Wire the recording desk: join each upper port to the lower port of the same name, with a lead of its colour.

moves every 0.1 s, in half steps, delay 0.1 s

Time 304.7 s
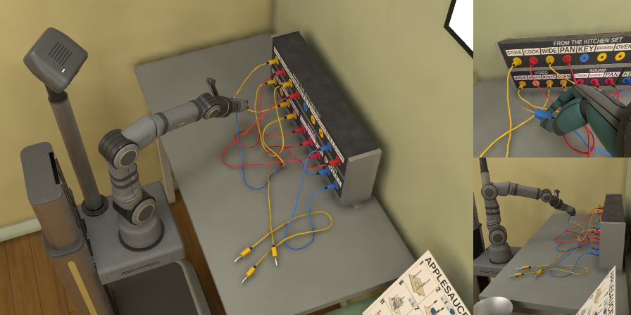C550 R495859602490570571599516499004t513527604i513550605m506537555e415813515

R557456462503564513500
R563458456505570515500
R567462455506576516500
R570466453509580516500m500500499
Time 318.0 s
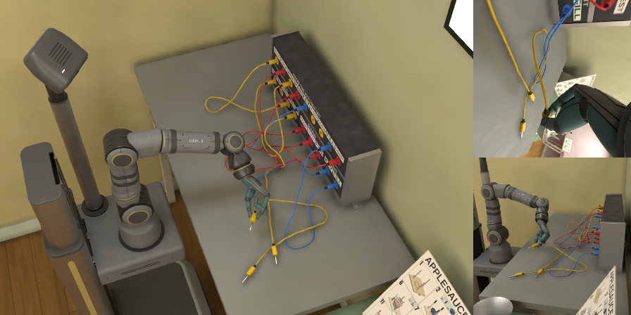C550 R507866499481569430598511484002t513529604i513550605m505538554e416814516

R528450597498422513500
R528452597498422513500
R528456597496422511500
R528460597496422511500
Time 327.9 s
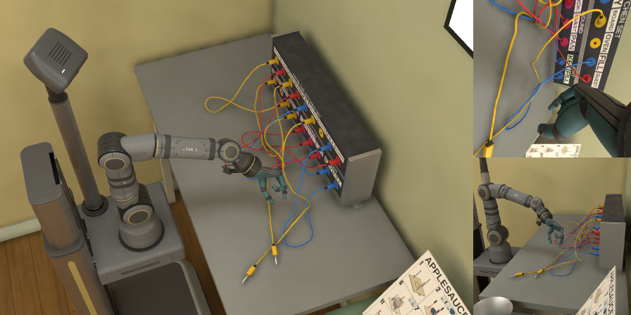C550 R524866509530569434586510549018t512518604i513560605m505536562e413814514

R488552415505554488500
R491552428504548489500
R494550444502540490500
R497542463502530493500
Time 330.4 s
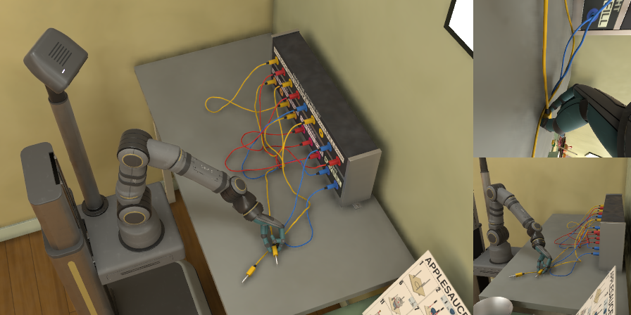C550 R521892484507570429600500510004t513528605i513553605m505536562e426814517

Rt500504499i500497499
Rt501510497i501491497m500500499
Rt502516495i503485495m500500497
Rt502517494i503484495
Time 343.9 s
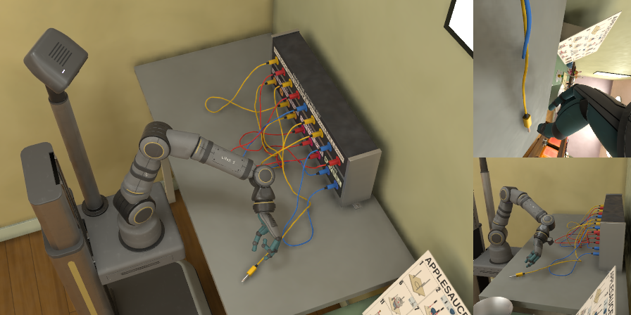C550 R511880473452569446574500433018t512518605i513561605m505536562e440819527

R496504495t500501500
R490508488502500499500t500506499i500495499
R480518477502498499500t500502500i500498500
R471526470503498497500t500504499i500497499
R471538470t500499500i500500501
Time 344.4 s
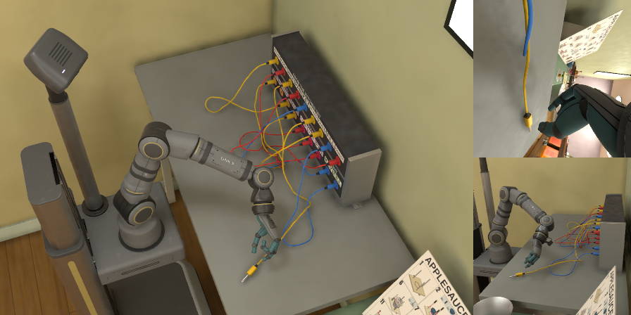C550 R510881472452570447575500433013t512521604i513558605m505536562e439819527

R475544474502498499500
R486546483
R492544491t500501501i500497500
R499534496t500504500i500493499
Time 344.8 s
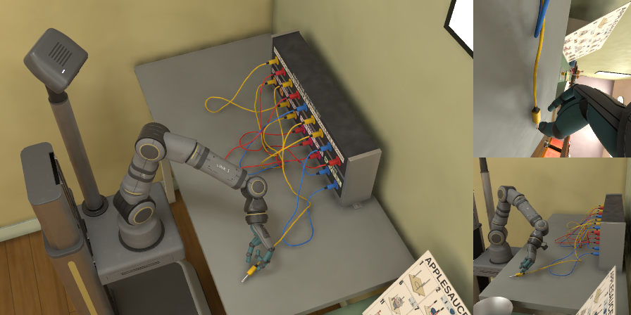C550 R506887468453571447575500434014t512521604i513558606m505536562e438818525

R502524499t500505500
Rt500505500i500494500
Rt500504500i500496500
R500502500t500504500i500496500
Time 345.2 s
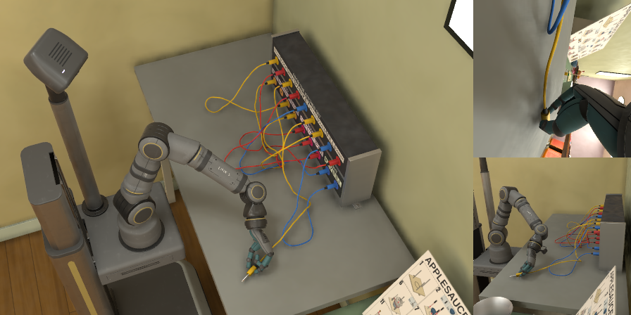C550 R505891467453570447575500434007t513525604i513552605m505536562e440819526

Rt500505500i500499500
Rt501504499i501495499
Rt501509497i502490497m500500498
Rt502513495i503485494m500500497
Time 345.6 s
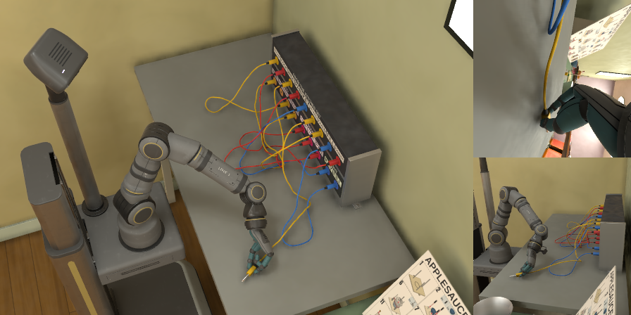C550 R505892468453571447575500434003t512527605i513551606m505536562e440819526

hold
R501498502t502513496i502485495m500500497
R502490509500498500500i501486495m500500497
R506478522500494500500
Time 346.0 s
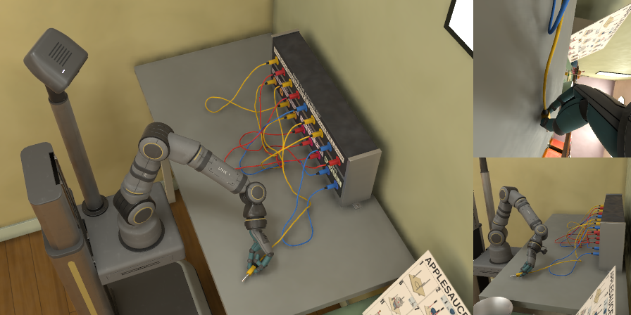C550 R505892467453571447575500434002t513528604i514549605m505536559e440819526

R510468555500484500500
R513462592501472502500t501514495m500500497
R509466627503456503500
R503470651501444504500
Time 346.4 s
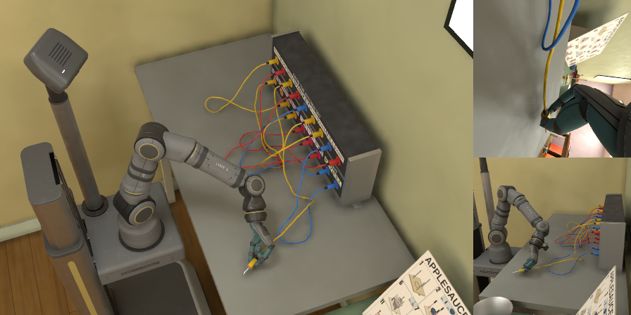C550 R507888474457571444579500439002t513528604i513549605m506536556e436817525

R494476661501432504500
R485482666501426504500m500501499
R479486666502422506500
R474488663501422507500
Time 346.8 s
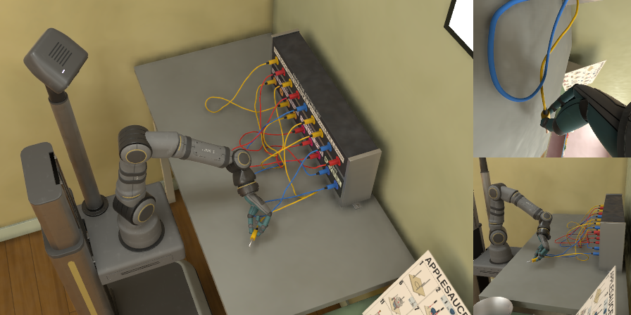C550 R507884497475570433595502468002t513528604i513549605m506537554e424814519

R474488660501420507500
R472490657500420506500
R472488654500420506500
R469490651500420506500
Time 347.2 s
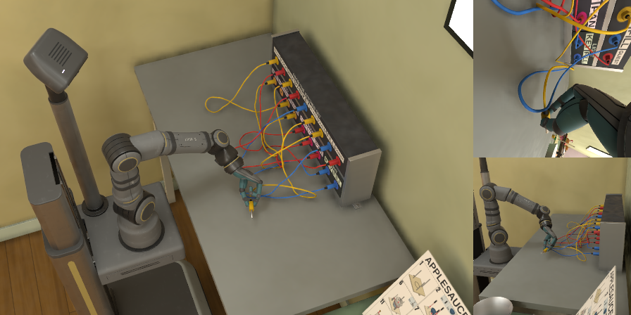C550 R504882521502570429599505509003t513528604i513549605m506537554e417814511

R469488648498420507500e492502472
R469486648497420505500e499502477
R470484645497420505500
R471484644498420504500
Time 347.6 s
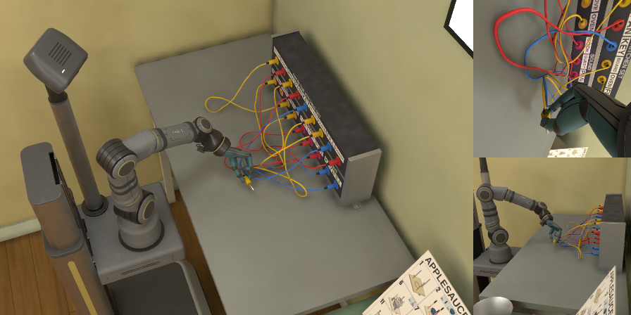C550 R501880544530570435587509549003t513528604i513549605m506537554e415814507

R471482641498420504500
R473480640497418503500
R473478637497418503500
R473478634496420501500
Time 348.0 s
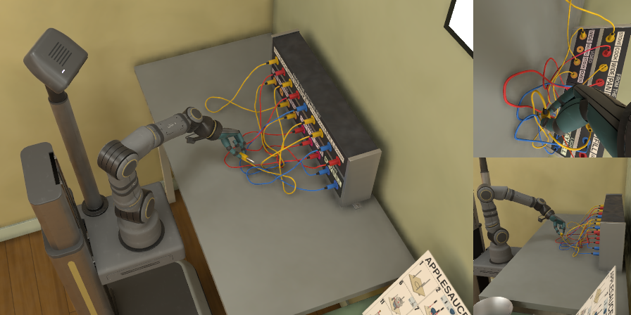C550 R497877567553569451559511580003t513528604i513549605m506537554e416814507

R476478629496424501500
R483478621496430501500
R489480607497438500500
R494482597498446501500
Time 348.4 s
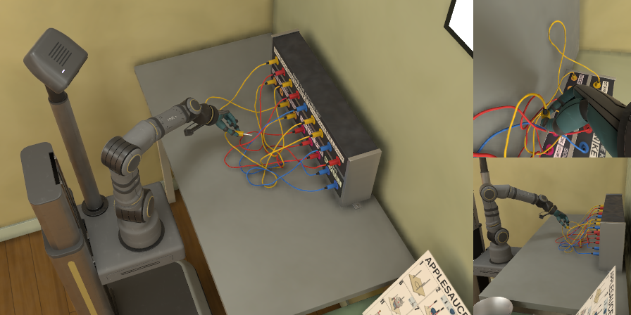C550 R494874588567569474523514596003t512528604i513549605m506537554e418814511

R498486584500454500500
R502488575499460498500
R505490564499466498500
R508490559499472498500
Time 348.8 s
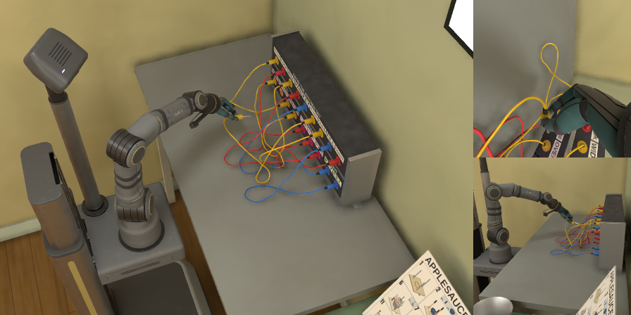C550 R493872602572569492497516599003t512528604i513549605m506537554e421814517

R511492556499476498500
R516492558500478500500
R525494563500478500500
R539496569500480500500
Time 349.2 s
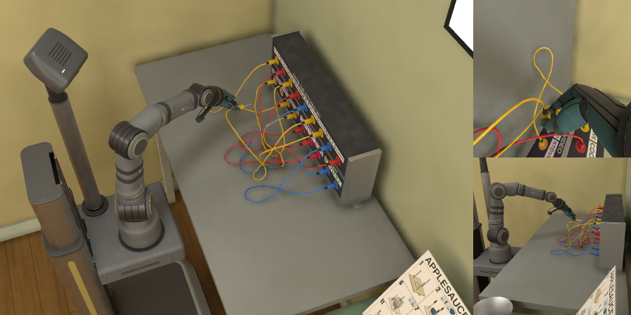C550 R494871612573569501483517597003t512528604i513549605m506537554e421814525

R561504580499482498500
R582516585499482498500e547544613
R591530575500484500500e559552602
R588538556500486500500
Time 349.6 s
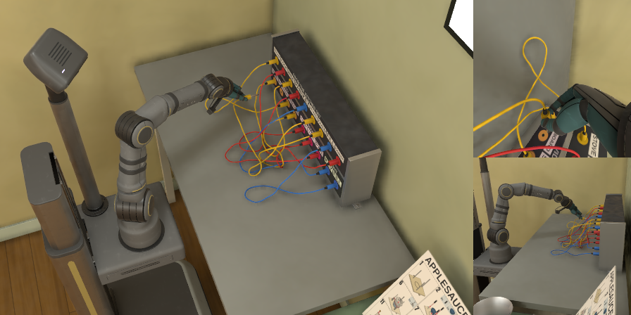C550 R502871623572569507474518595003t512528604i513549605m506537554e424818539

R574538534503490500500
R560532517
R542524509503496500500
R530516504502496499500
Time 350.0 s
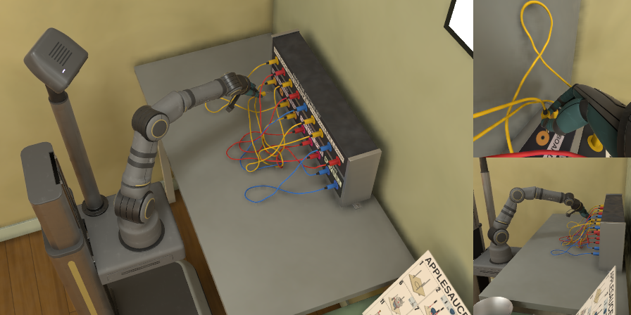C550 R514877631572569512468518593003t512528604i513549605m506537554e433825550

R517510501
R513506500
hold
hold
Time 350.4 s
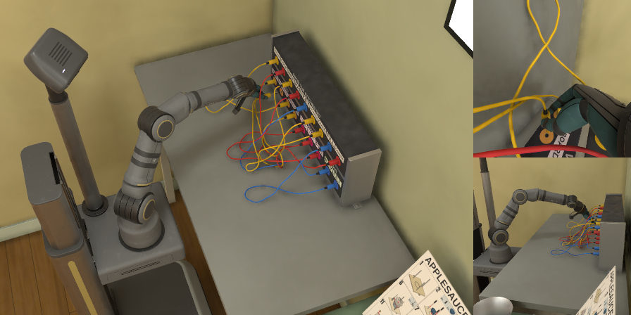C550 R518879631572568513467517593003t512528604i513549605m506537554e437827551

hold
hold
R502498499500504503500
R504498502498510504500t503514496m500500499
R508498503498512504500
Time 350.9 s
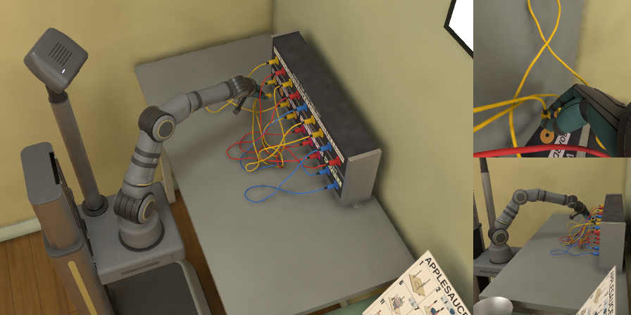C550 R518879631572569513467517593003t512528604i513549605m506537554e437827551

R511498506
R514500504
R514498504
R515500503
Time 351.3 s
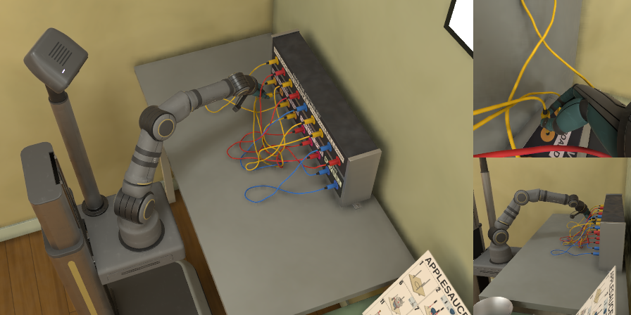C550 R520879632571570509471518594003t513528605i513549605m506537553e437829554

R515498503
R515498503
R514498504
R513500502
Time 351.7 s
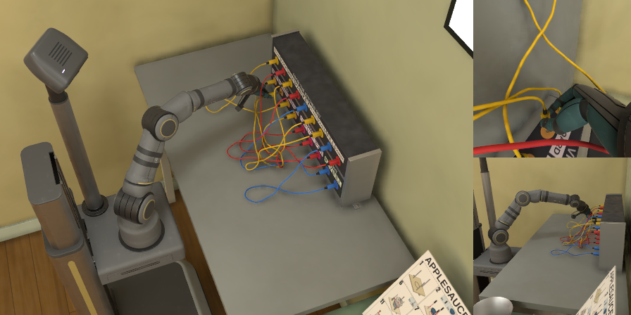C550 R522879633571570509471518594003t513528605i513549605m506537553e438830555

hold
hold
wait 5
R503498497
hold
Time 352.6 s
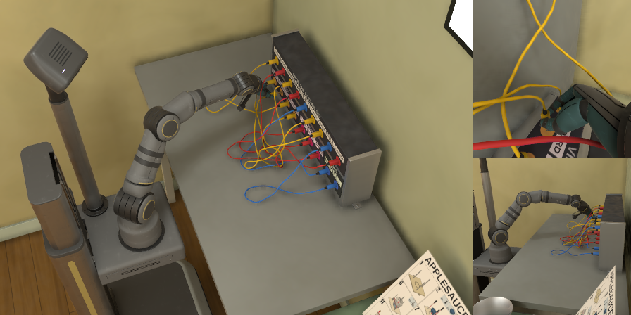C550 R523879633571570509471518594003t513528605i513549605m506537553e440832555

hold
hold
R503500500t502517494i503483493
R510500502t503526488i505475487m500500501
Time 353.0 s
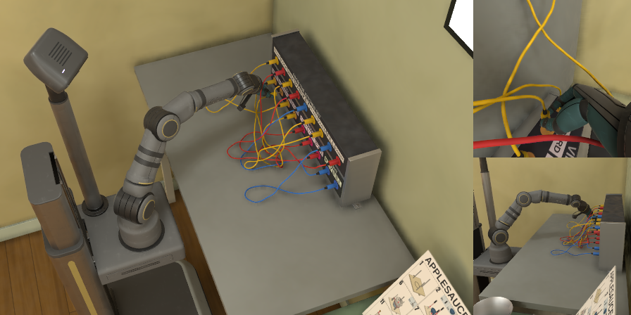C550 R523879633571570509471518594003t513528605i513549605m506537553e440832555

R518500506t504529486i506473485
R528500508i506472485
R533498511m500500499
R535500510
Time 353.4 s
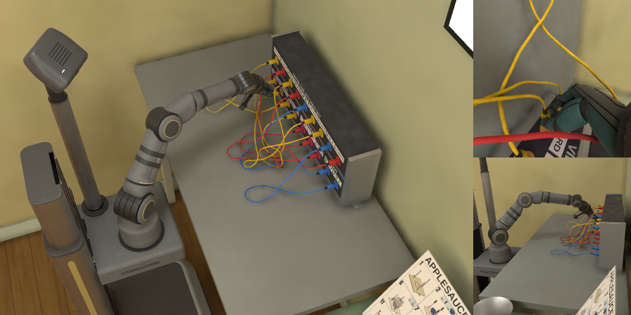C550 R525879634571570509471518594002t513529604i513548605m506537553e441833556

R535500510
R532502507
R528502505
R521502503
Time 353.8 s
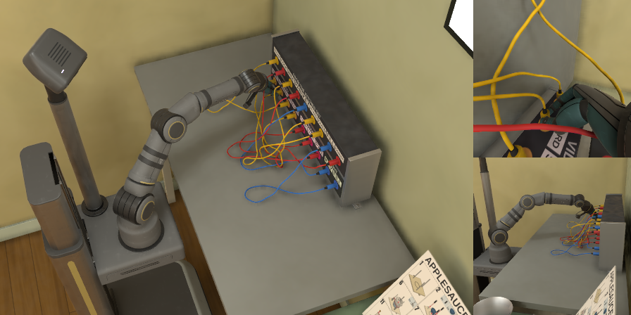C550 R528879635571570509471518594002t514528604i514548605m506537552e444837558

hold
hold
R518502500
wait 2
R506502495
R495504491
